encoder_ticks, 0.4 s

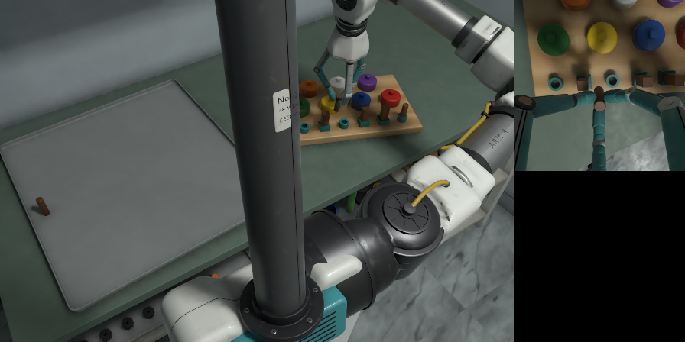R joints 111 82 -84 102 -93 102 -18, 504 -459 125, 12 -10 -99, -80 -60 -4, 10, tips 0 -11 199, 10 6 200, -11 6 199. Torso joints 218. Base. Camera -164 134 836, 59 -33 -74, -49 -87 0
3309,2976,1093,3203,988,3204,1846,10,0,-11,199,10,6,200,-11,6,199,218,0,0,2048

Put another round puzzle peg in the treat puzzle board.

3265,3020,1079,3214,957,3136,1797,0,0,-6,197,3,1,197,-5,2,197,218,0,0,2048
